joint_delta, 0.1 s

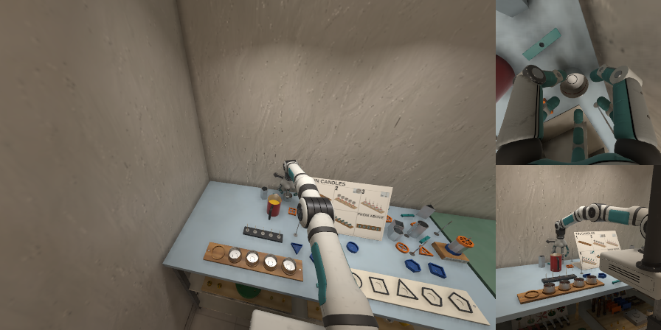R joints -9 76 34 -8 59 90, 851 89 913, 21 -9 -97, 19 -97 13, 70, tips 0 -43 147, 41 -13 146, 25 35 147, -25 34 147, -41 -13 147. Torso joints 748. Base. Camera 30 205 1709, 79 16 -59, 19 -98 0

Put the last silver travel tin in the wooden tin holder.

R500521482500497500501t500500500i500500500m500500500r500500500l501500500 B500500500
